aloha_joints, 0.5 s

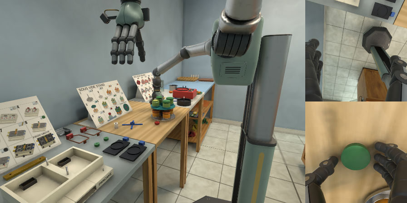R joints 87 50 -124 70 -54 9 -66, 556 -451 18, 1 0 -100, -100 0 -1, 68, tips 0 -44 144, 23 42 146, 0 42 146, -23 41 146. L joints 8 137 6 119 -75 47 -145, 366 423 461, 0 0 -100, 0 -100 0, 126, tips 0 76 145, 23 -74 147, 0 -74 147, -23 -74 147. Torso joints 861. Base. Camera 149 901 466, 30 -91 -27, -95 -31 -2
[0.137, 2.386, 0.107, 2.081, -1.317, 0.820, -2.533, 1.00, 0.000, 0.076, 0.145, 0.023, -0.074, 0.147, 0.000, -0.074, 0.147, -0.023, -0.074, 0.147, 1.510, 0.864, -2.160, 1.226, -0.943, 0.165, -1.145, 0.54, 0.000, -0.044, 0.144, 0.023, 0.042, 0.146, 0.000, 0.042, 0.146, -0.023, 0.041, 0.146, 0.861, 0.000, 0.000, 0.000]

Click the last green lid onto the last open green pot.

[0.133, 2.388, 0.110, 2.078, -1.316, 0.822, -2.533, 1.00, 0.000, 0.076, 0.145, 0.023, -0.074, 0.147, 0.000, -0.074, 0.147, -0.023, -0.074, 0.147, 1.505, 0.865, -2.160, 1.226, -0.935, 0.162, -1.145, 0.44, 0.000, -0.037, 0.145, 0.023, 0.035, 0.146, 0.000, 0.035, 0.146, -0.023, 0.035, 0.147, 0.861, 0.000, 0.000, 0.000]
